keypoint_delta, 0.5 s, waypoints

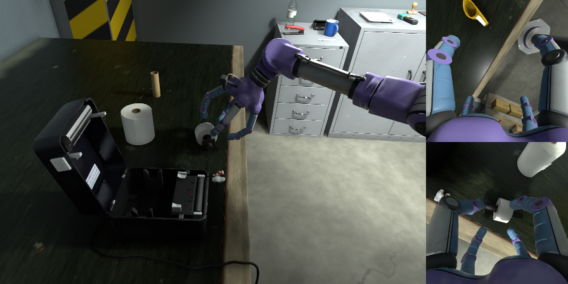R 26 530 785, -58 81 -5, 20 20 96, 83, tips 0 -52 179, 51 0 179, 0 52 179, -51 0 179. L -46 212 -288, 0 100 0, 31 0 95, 195, tips 0 110 179, 110 0 179, 0 -110 179, -110 0 179. Camera 611, 1 61 80, 100 -2 0

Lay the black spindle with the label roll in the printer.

R499498522474478508526521473t500500500i500500500m500500500r500500500 L500500500
